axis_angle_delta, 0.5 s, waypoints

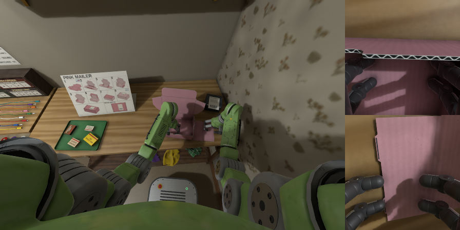R 496 -234 5, 2 24 -97, 6 97 24, 42, tips 18 -30 131, 18 28 131, -18 28 131, -18 -32 131. L 464 46 17, 1 0 -100, 5 100 0, 75, tips 19 46 147, 18 -45 146, -18 -46 147, -18 47 147. Base. Camera 96 4 785, 54 4 -84, 7 -100 0

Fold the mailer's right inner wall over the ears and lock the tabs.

right position: 0.1 0.6 1.1; rotation: 0.98 0.13 0.17 3.0; gripper: 2.7; thumb: 0.0 0.4 0.0; index: 0.0 0.0 0.0; middle: 0.0 0.0 0.0; ring: 0.0 0.9 -0.1
left position: -0.2 0.1 -1.4; rotation: 0.72 0.69 0.03 0.8; gripper: 8.2; thumb: 0.0 0.0 0.0; index: 0.0 -0.7 0.1; middle: 0.0 -0.3 -0.1; ring: 0.0 -0.5 0.1
base: 0.0 0.0 0.0
